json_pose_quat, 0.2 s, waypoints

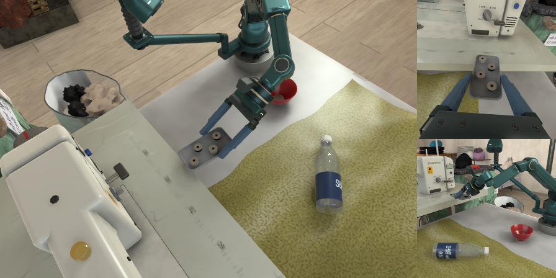R 285 -406 840, -9 -84 -54, -100 10 1, 69. Camera 615 -615 1442, -48 28 -83, 62 78 -9
{"arm": {"position": [0.285, -0.406, 0.840], "rotation": [0.356, 0.591, -0.650, 0.319], "gripper": 0.069}}

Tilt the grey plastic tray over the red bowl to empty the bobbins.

{"arm": {"position": [0.286, -0.347, 0.837], "rotation": [0.359, 0.585, -0.658, 0.310], "gripper": 0.059}}
